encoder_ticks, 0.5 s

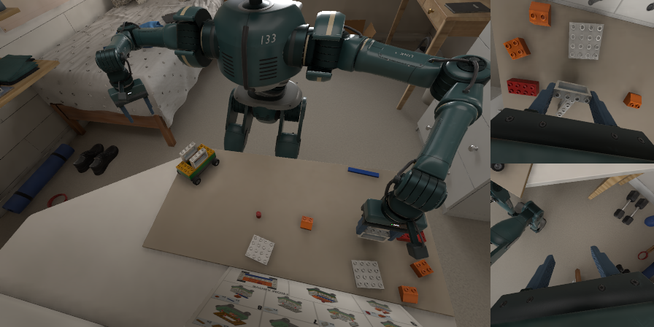R joints 119 105 -111 136 -90 100 -18, 259 -390 131, 0 0 -100, 77 -63 0, 69. L joints 99 70 -109 91 -87 79 24, 456 432 72, 0 0 -100, 7 -100 0, 63. Torso joints 308. Base. Camera 744 225 653, -56 -25 -79, -32 95 -7
3404,3242,781,3598,1023,3184,1843,69,3170,2848,810,3086,1052,2950,2326,63,308,0,0,2048

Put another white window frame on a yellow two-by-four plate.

3405,3242,782,3598,1025,3186,1843,69,3285,2821,833,3246,1099,3061,2477,53,307,0,0,2048
